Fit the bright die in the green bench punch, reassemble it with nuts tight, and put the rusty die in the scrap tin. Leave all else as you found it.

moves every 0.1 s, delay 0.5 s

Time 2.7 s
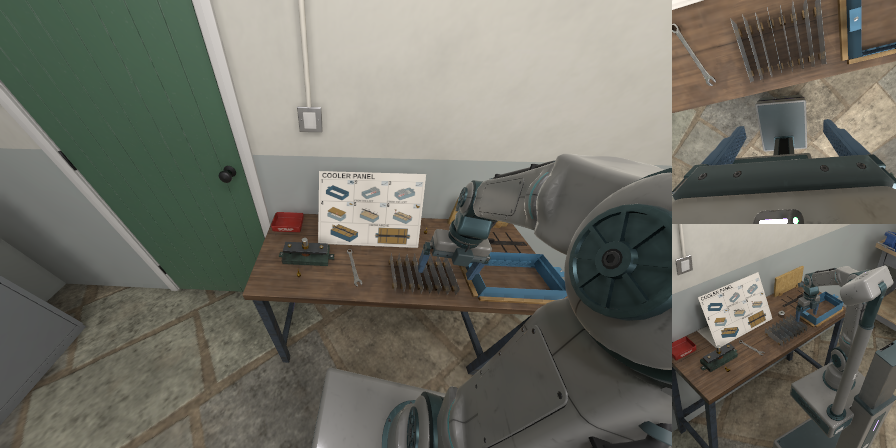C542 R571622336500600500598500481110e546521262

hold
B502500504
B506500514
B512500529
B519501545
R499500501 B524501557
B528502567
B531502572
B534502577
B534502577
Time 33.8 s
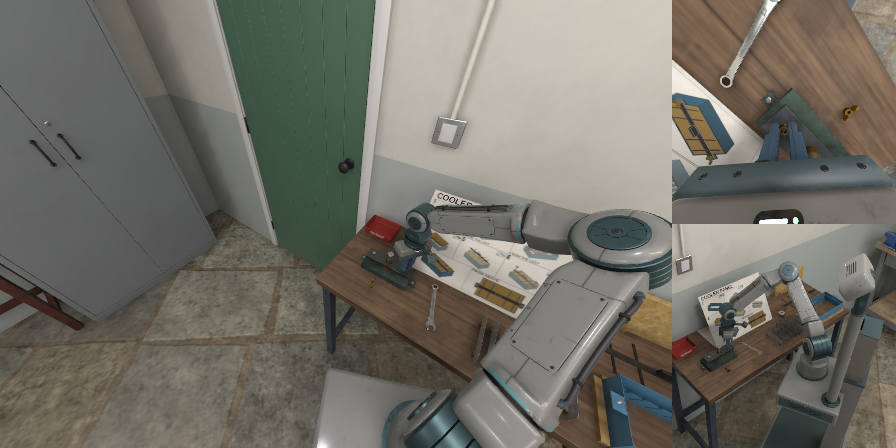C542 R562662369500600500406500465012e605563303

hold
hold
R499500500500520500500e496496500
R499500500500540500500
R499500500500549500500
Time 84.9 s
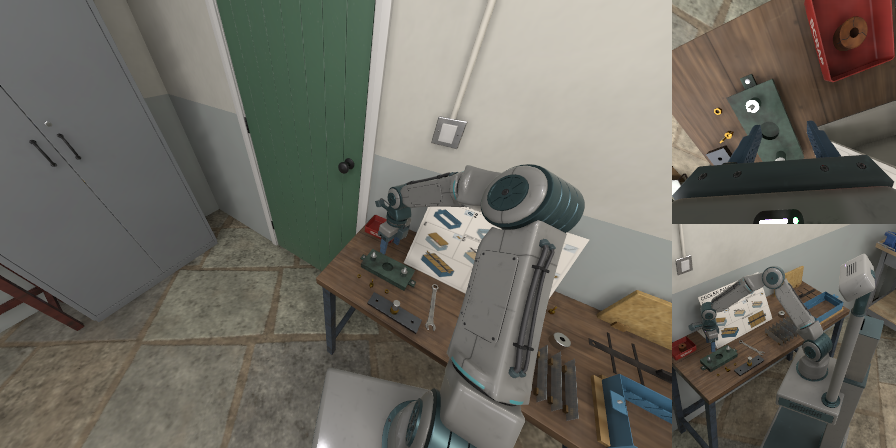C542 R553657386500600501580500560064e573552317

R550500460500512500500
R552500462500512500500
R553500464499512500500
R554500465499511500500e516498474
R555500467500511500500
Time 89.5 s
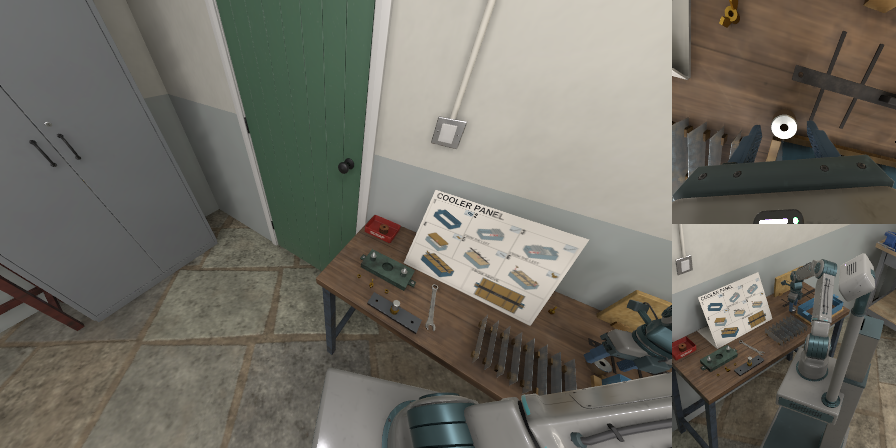C542 R680669295500600500596500473064e619559259

R500500500500500500460
R500500500500500500460
R500500500500500500460
R500500500500500500461
hold
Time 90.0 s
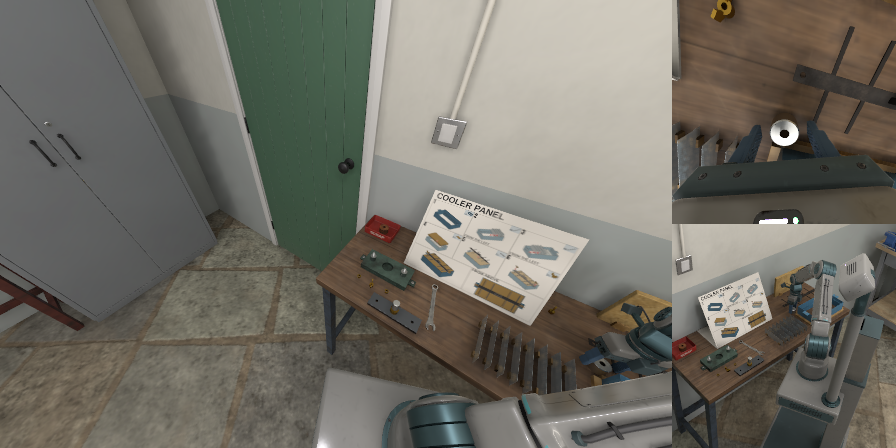C542 R680673296500600500596500473064e620560260

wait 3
R500493500
R498485500
R490472505500496500500
R479463512500492500500
R465464521500489500500
R452472525500487500500
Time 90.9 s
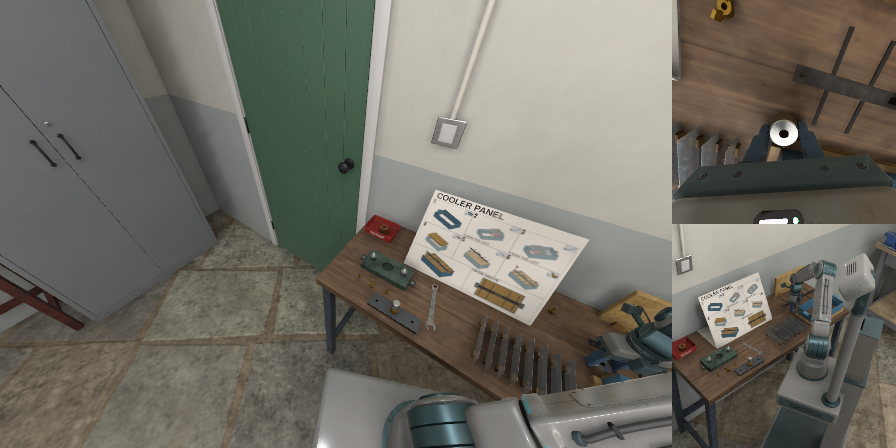C542 R680673296500600500596500473039e620560260

R445481528500486500500e471473505
R442485527500486500500e472477506
R441490527500487501500
R440492526500487501500
R440495526500487500500
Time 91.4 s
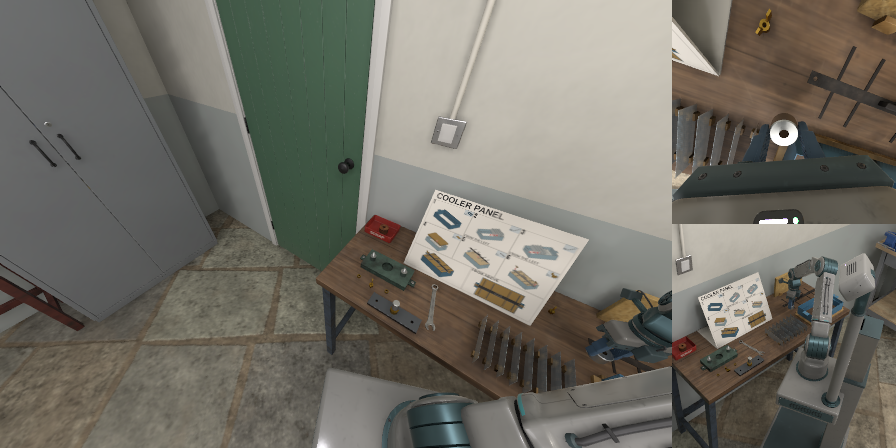C542 R672660300500600500598500482039e612550260

R440496525500486500500
R440497525500486501500
R440498525500486501500
R440499526500486500500e482493512
R440499526500487500500
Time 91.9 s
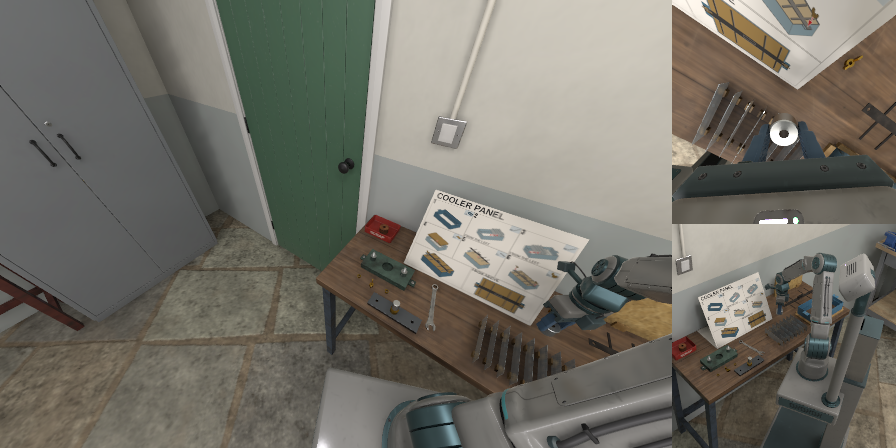C542 R642653314500600500600500507039e597538264

R441499526500487500500
R441499527500486501500
R441499529500486501500
R443499530500486500500
R444500532500486500500
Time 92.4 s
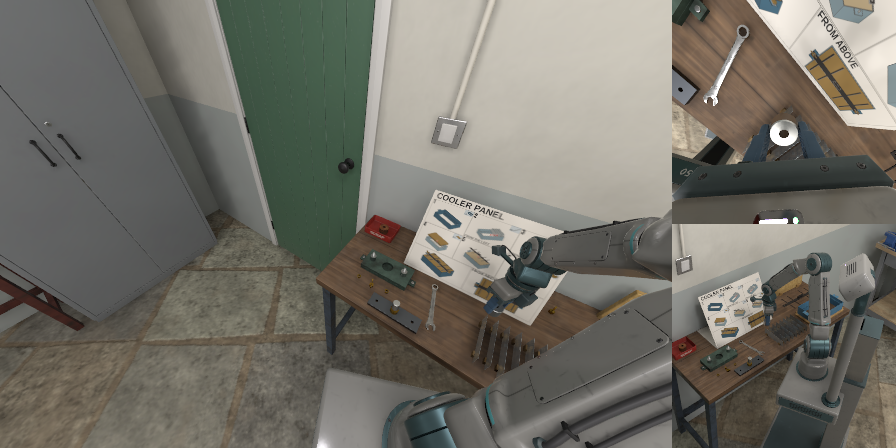C542 R611652328500600500595500531039e585532270

R445501534500487500500e497509530
R447502538500487501500e499514534
R451504542500486501500e498518539
R458509547501486500500e499524545
R467514550501487500500e500529547
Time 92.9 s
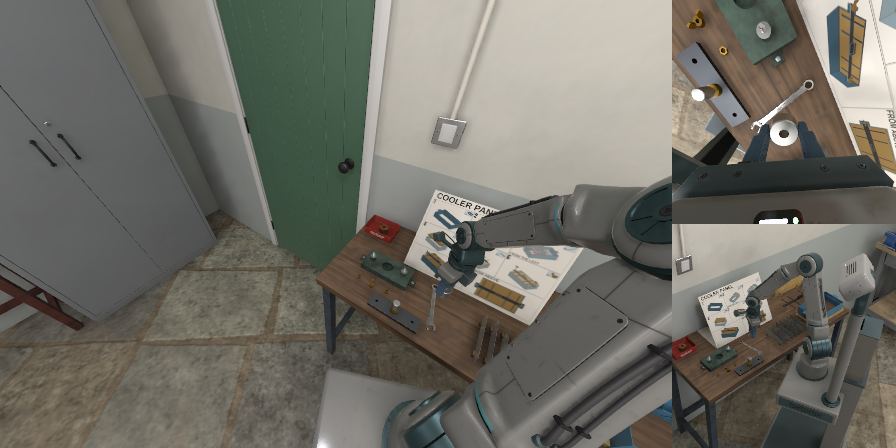C542 R581652343500600500584500554039e577531280

R481522544501488500500
R492527533500490500500
R499522517501494500500
R501514506
hold
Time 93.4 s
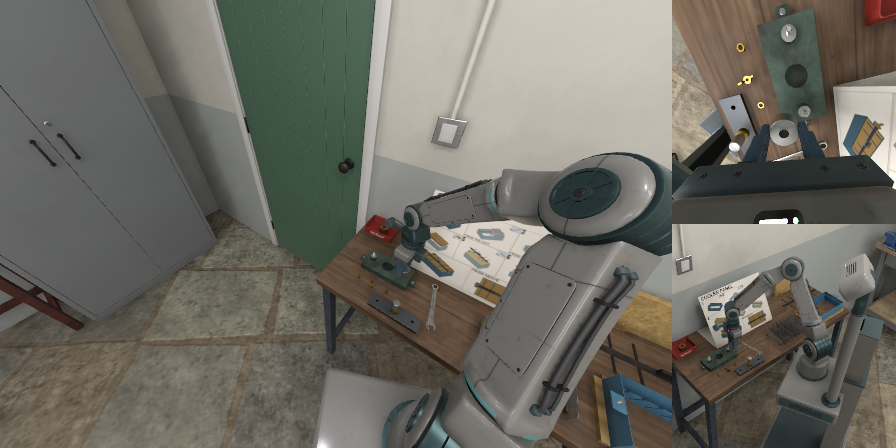C542 R556653361500600499571500571039e576539300

R501501499
hold
hold
R500501500
R500503500
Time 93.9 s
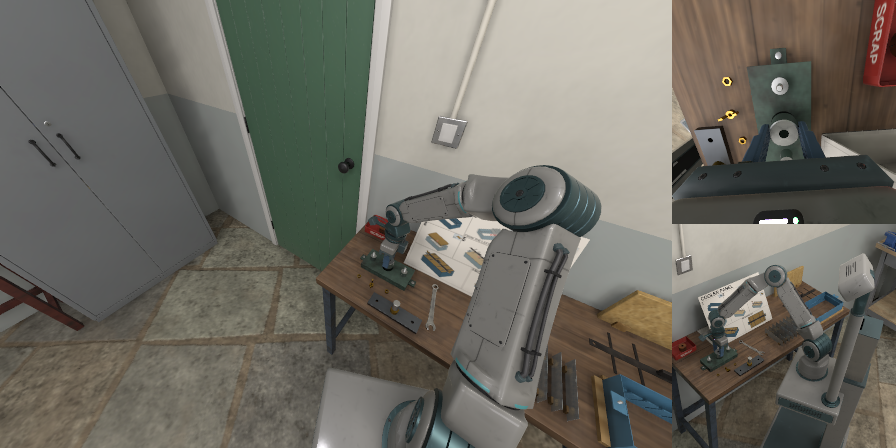C542 R549665378500600500558500582039e577551315

R500504500
R500503500
R500503500
R500503500
hold
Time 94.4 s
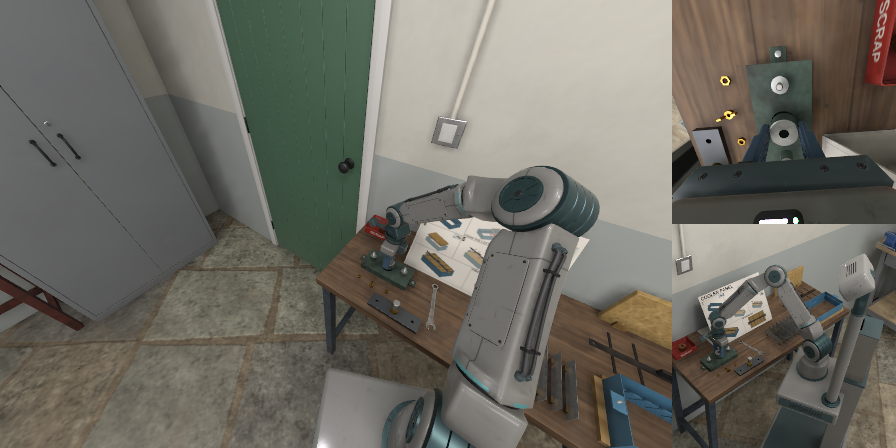C542 R549666378500600500558499581039e577551315

hold
hold
R500501500500500500500
R500504500
R500505500
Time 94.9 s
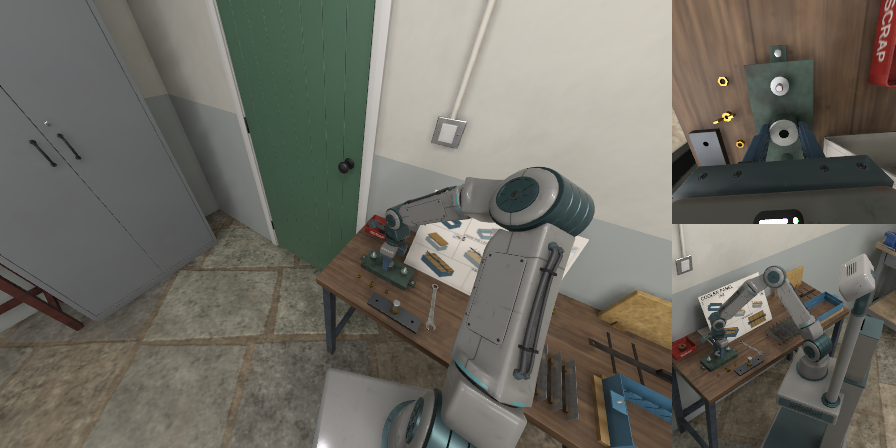C542 R549668378500600501558499581039e577552316

R500504500
hold
hold
R500501500500500500523
hold
hold
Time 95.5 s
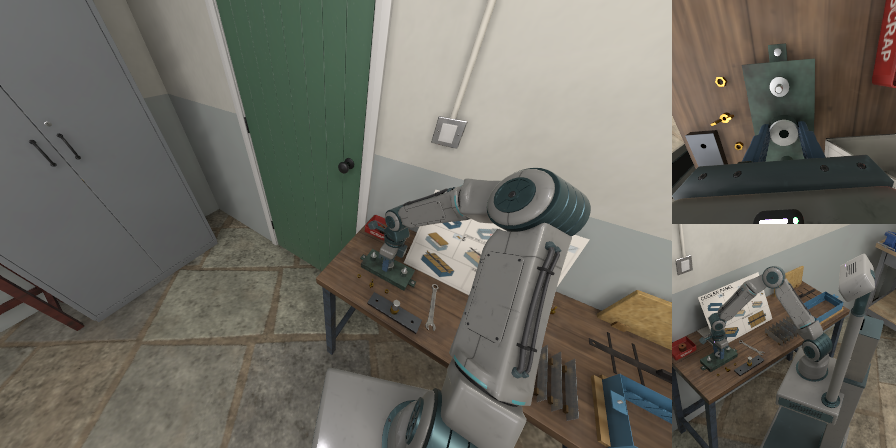C542 R549670378500600500558500581039e577553317

hold
hold
hold
R500490500
R500480498
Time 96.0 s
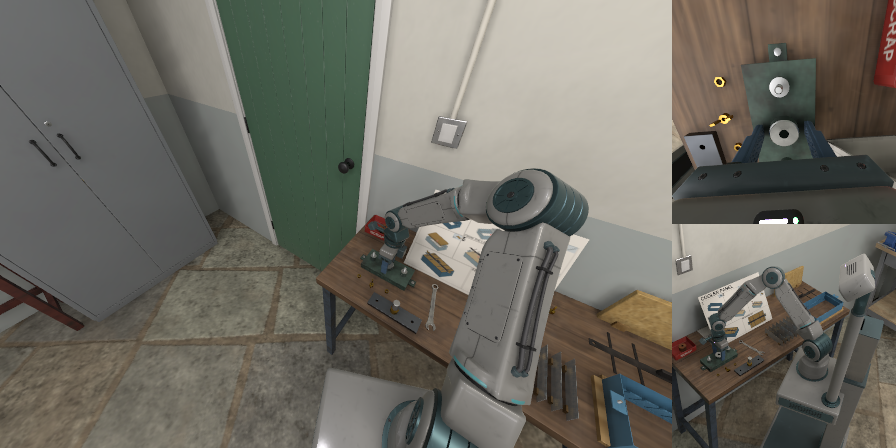C542 R549670378500600500558500581063e577554318

R500474488
R499475476
R499481463
R498487454
R498493449e496476466
R498496448
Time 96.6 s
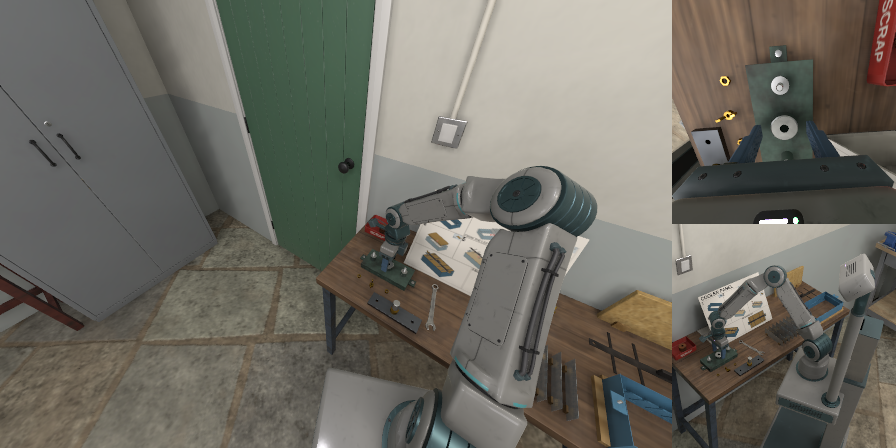C542 R549665377500600500558500581062e576552316

R498499448
R497501450
R498505461
R500508475
R500506488
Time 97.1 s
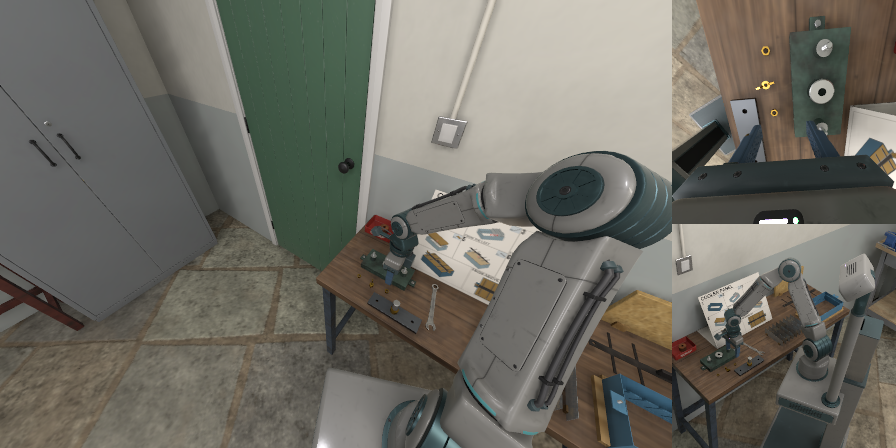C542 R548658356500600501558499581062e574539300

hold
hold
hold
hold
hold
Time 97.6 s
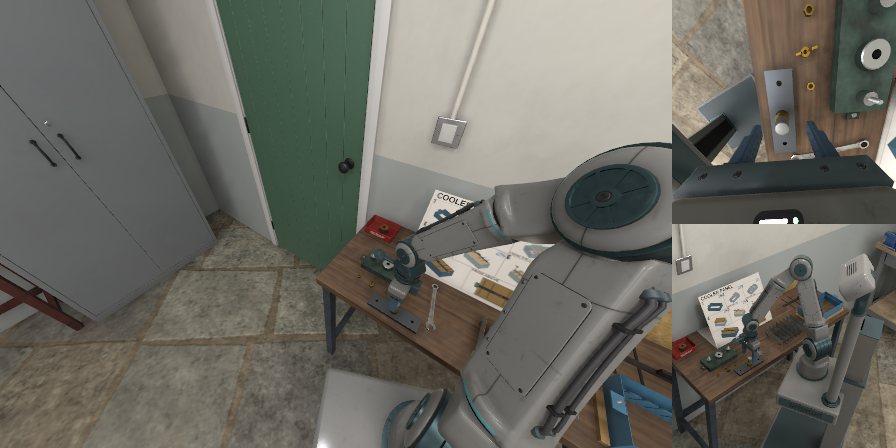C542 R547659337500600501558499582062e569531288

R500515500
R500529500
R500532500
R501525500
R501518499
R500514500
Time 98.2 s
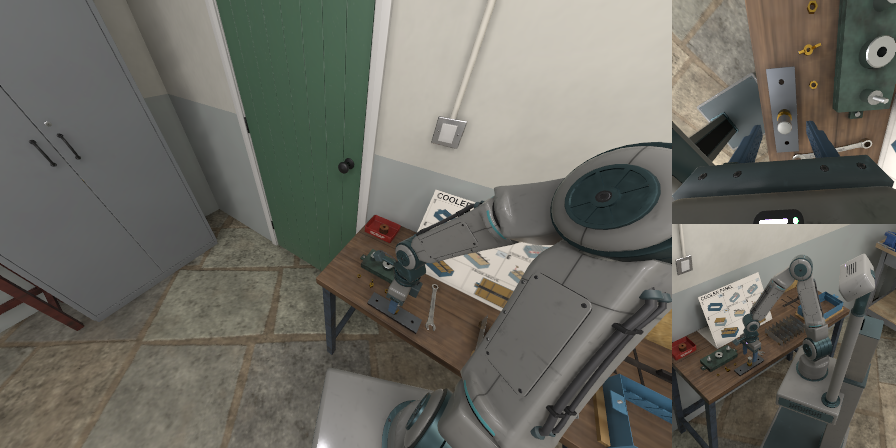C542 R547660336500600500558500582062e569531288

R500509500
R500506499
R500503500
hold
hold
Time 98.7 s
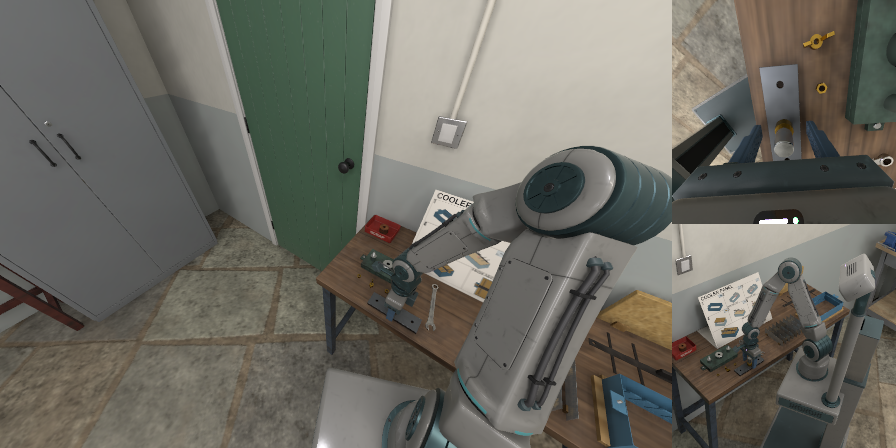C542 R547673336500600500558500582062e569537300

R500500500500500501460
R500500500500500501460
R500500500500500500460
R500500499500500500490
R500500500500500500490
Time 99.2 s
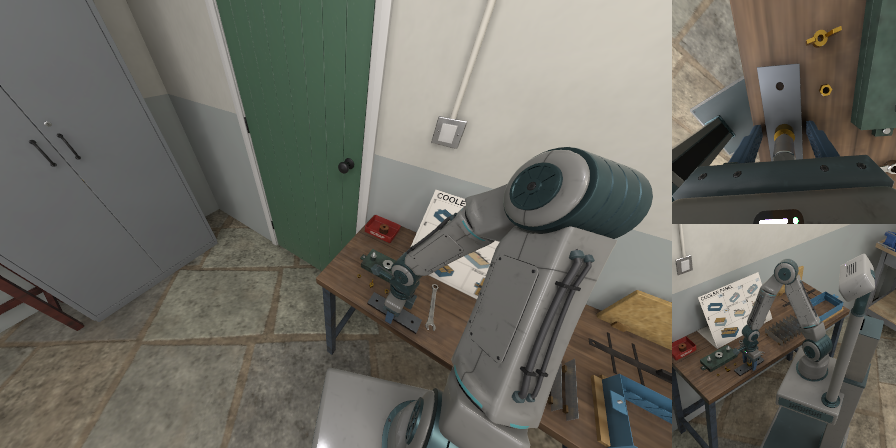C542 R547676336500600500558500582062e569539303

R500500500500500500490
hold
hold
hold
hold
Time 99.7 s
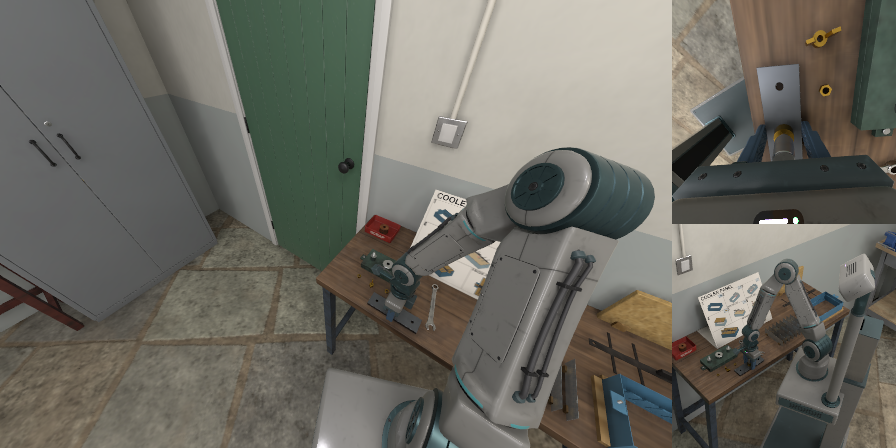C542 R547676336500600500558500582048e569539303

R500496500
R500491500
R500484500
R501479501
R501469508
R501463518
R501467532
R502475545e510508508
R502483554500501500500e513516522
R502488555
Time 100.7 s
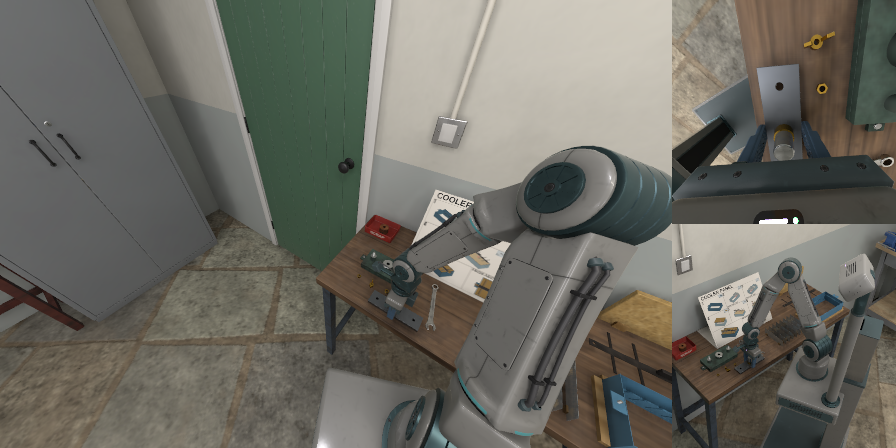C542 R547672336500600500558500582048e570536298

R502493555
R502497553
R502502541
R501506526
R501503512
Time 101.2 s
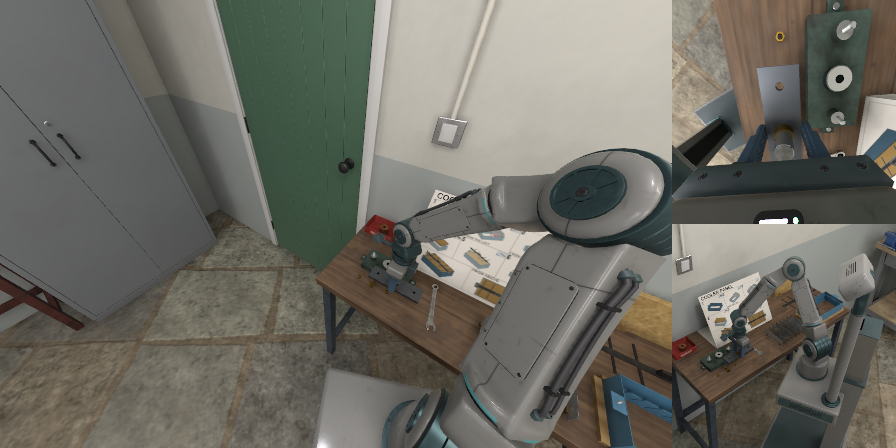C542 R548658351500600500558501582048e574537297

R500499504
hold
hold
hold
hold
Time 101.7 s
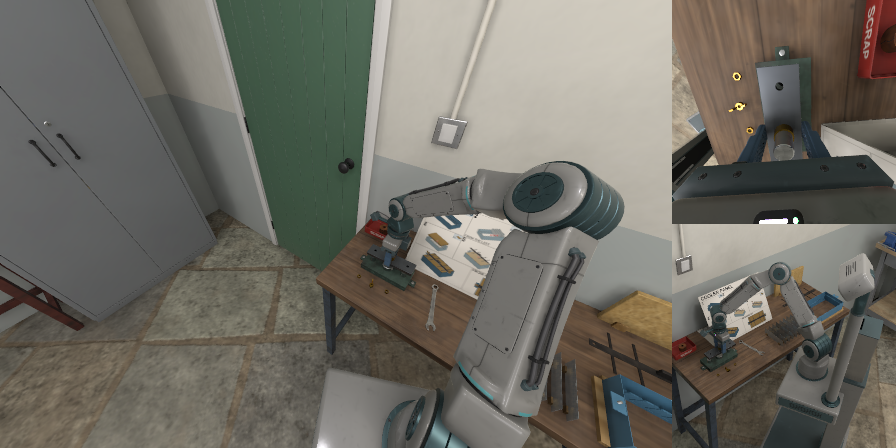C542 R550658376500600499559501581048e577548311

R500499500
R499500500
R499502500
R499502500
R500502500
R500501500
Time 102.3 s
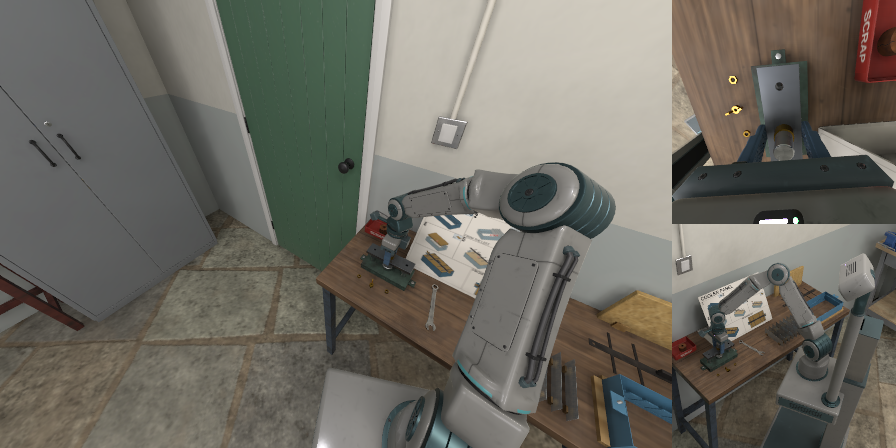C542 R550659378500600500559500581048e577548312

hold
hold
hold
R500500500
R500503500
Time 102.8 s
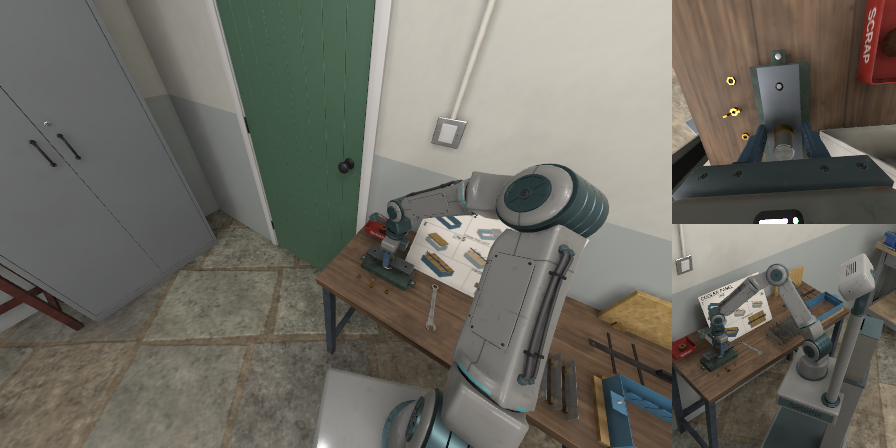C542 R549661378500600500559500581048e577549313

R500505500
R500504500
R500503500
R500501500
R500499500
R500499500
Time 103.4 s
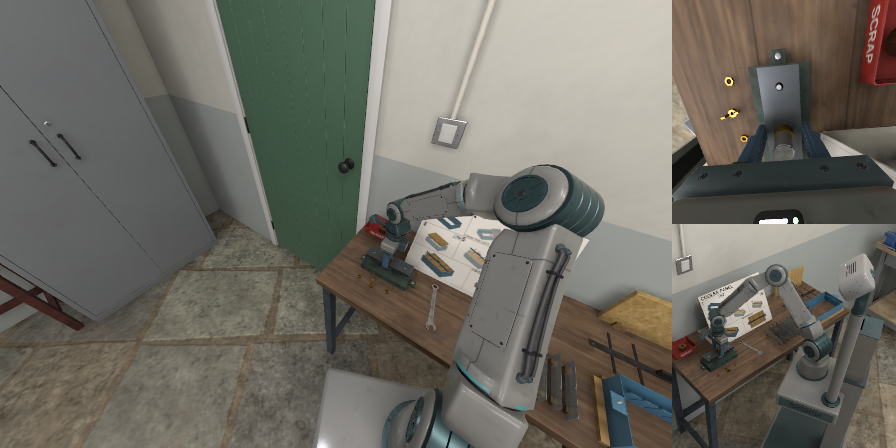C542 R549663378500600500559500581048e577550314

hold
hold
R500501500500500500516
hold
hold
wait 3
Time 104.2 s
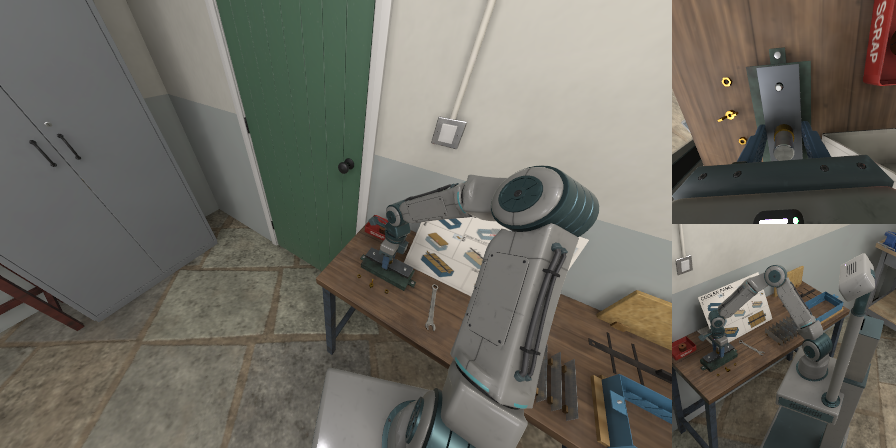C542 R549665378500600500559500581048e576551315

R501489500
R501476500
R500464500
R497460499500499500462e499485482
R483469495500495500500
R467484491500489500500
R452503487500484500500
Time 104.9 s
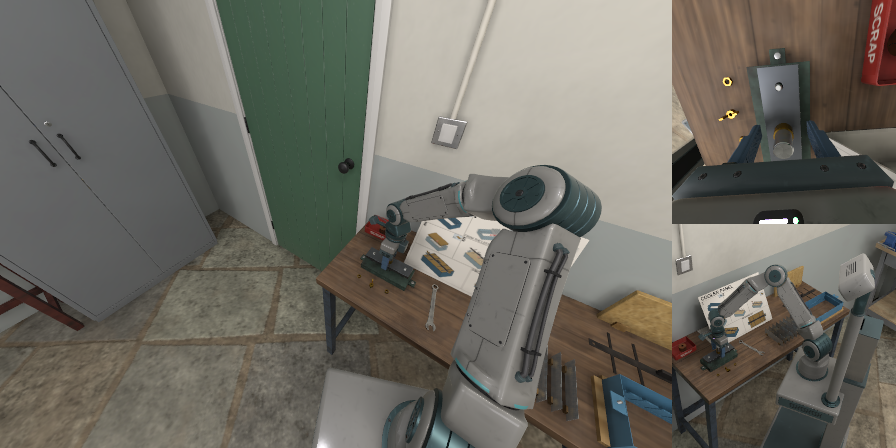C542 R549663378500600500559500581064e576551314

R447519486499482500500
R455537487499481500500
R467548491500481500500
R482544494500483501500
R492532497500486501500
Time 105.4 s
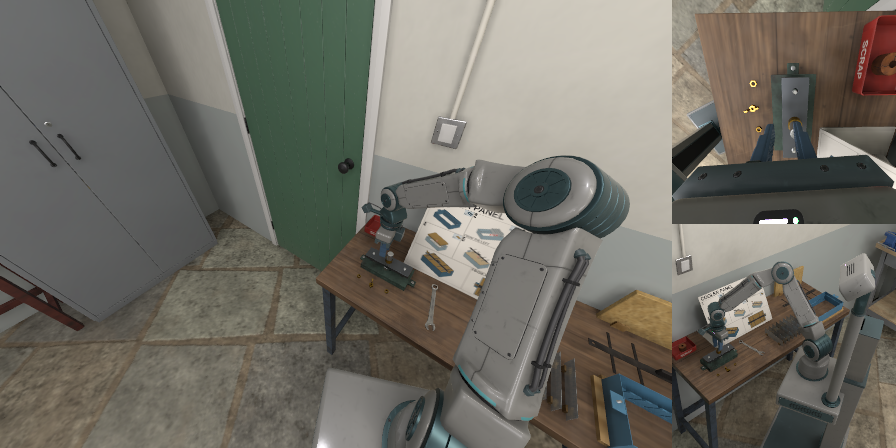C542 R540648376500600500550500587026e574544308

R498517499
R500506500501497500500
Re503502500
R501499500500500500500
hold
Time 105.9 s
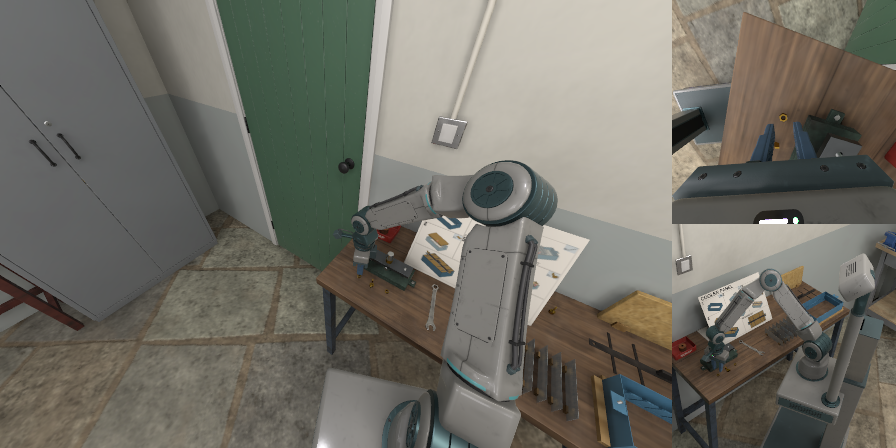C542 R523668371500600499520501598026e567551319

R500500500
R500501500
R500507500
R500512500
R500513500
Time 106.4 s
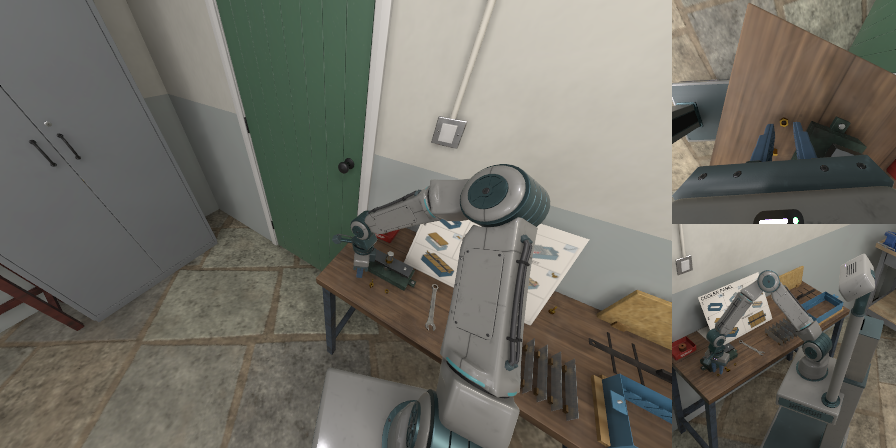C542 R522670371500600500515500599026e567554322

R500510500
R500506500
R500504500
R500503500
R500501500
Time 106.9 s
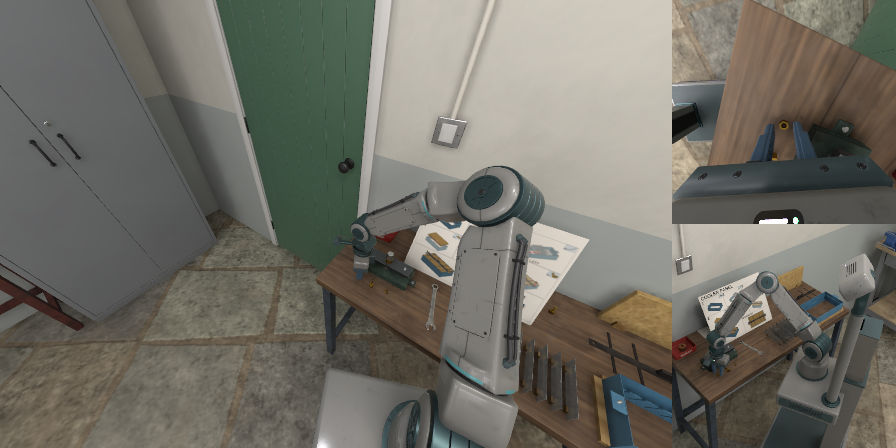C542 R522673371500600500516500599026e567556323

hold
R500499500500500500474
R500500500
hold
hold
